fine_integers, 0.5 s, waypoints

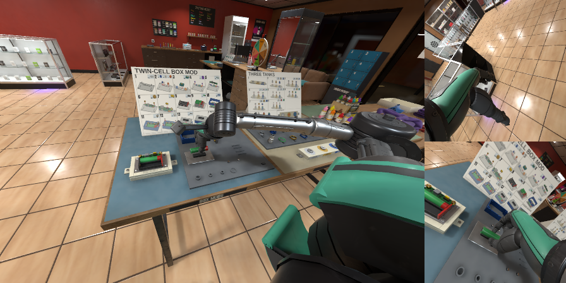R 448 -304 72, 12 -4 -99, 93 -35 12, 4, tips 15 34 124, 16 62 125, 6 45 62, -10 43 56, -22 41 51. L 477 359 298, 0 0 -100, -85 -53 0, 96, tips 15 12 123, 21 -106 124, 4 -106 125, -13 -107 122, -28 -104 102. Base. Head -40 30. Camera 132 -59 396, 58 -56 -59, -64 -76 9
44766,-30378,7179,24979,17316,1122,400,1531,3441,12402,1634,6203,12482,631,4479,6243,-968,4325,5574,-2172,4142,5087,47714,35929,29764,-27467,15209,-20,9600,1509,1198,12309,2108,-10566,12423,399,-10620,12530,-1251,-10689,12155,-2812,-10440,10220,0,0,0,-7038,5224

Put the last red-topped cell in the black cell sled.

48781,-19383,7179,24957,17320,1164,0,1624,4490,12097,1661,5316,12244,630,4482,6234,-990,4265,5602,-2120,4095,5129,47757,36006,29742,-27476,15217,-26,9600,1509,1198,12309,2108,-10566,12423,399,-10620,12530,-1252,-10689,12155,-2812,-10440,10220,-23,7,7,-7033,5225
